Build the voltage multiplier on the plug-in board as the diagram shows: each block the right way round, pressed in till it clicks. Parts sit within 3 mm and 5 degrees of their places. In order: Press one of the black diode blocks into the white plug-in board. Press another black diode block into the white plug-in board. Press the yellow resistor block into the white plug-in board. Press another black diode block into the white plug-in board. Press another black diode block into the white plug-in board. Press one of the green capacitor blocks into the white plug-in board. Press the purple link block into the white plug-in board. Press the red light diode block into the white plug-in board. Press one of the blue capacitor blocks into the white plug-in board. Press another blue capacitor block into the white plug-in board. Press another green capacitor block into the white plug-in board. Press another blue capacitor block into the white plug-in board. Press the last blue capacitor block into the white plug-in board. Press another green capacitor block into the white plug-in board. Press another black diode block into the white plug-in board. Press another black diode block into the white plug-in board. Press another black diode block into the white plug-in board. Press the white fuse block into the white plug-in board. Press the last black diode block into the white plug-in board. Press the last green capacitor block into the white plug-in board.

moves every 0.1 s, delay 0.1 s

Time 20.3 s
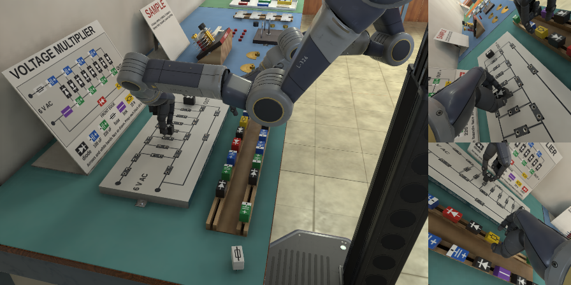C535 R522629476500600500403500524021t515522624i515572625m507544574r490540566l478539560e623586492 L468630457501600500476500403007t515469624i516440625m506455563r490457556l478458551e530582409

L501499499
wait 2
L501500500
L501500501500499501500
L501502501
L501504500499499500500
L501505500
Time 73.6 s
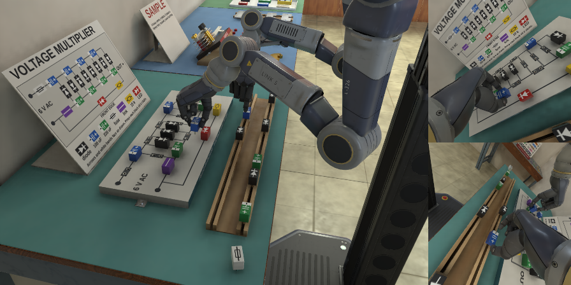C535 R526629490500600500476500403029t515517624i515577625m506543574r490541566l479539560e596594488 L485622450501600500597499476007t515471624i516441625m507456564r490459557l479459552e564594389

L447500508
R501500500 L452505508t502486496r500498499
L458512507
L470516505
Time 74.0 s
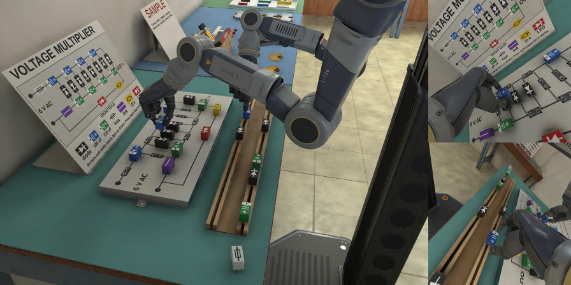C535 R526629490500600500476500403029t515517624i515577625m506543574r490541566l479539560e596594488 L462623454501600500597499476008t515471624i516441625m507455562r490458556l478459551e550591402

L482516503
L492512501
L499507500
hold
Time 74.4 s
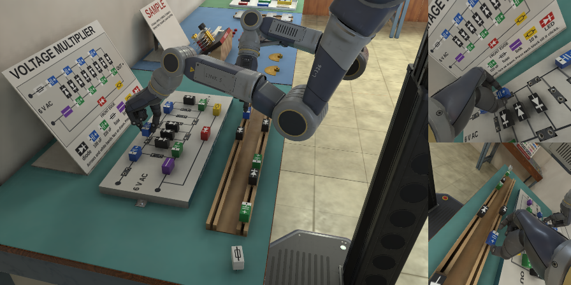C535 R526629490500600500476500403029t515517624i515577625m506543574r490541566l479539560e596594488 L454630455501600500597499476008t516471624i516441625m507455562r490457556l478459551e544589406

hold
hold
L501500499
L500501499500500499500
L499502500500500498500
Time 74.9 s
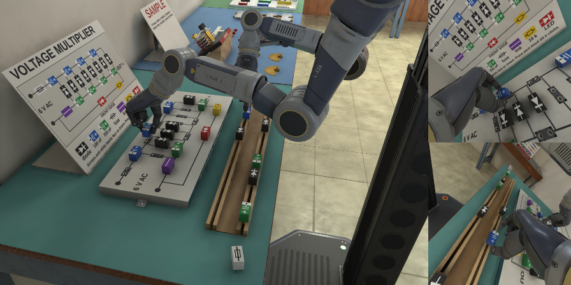C535 R526629490500600500476500403029t515517624i515577625m506543574r490541566l479539560e596594488 L454630455500600500597500476008t516471624i516441625m507455562r490457556l478459551e545589406

L499503500
L500504499
L501505499
L501505499
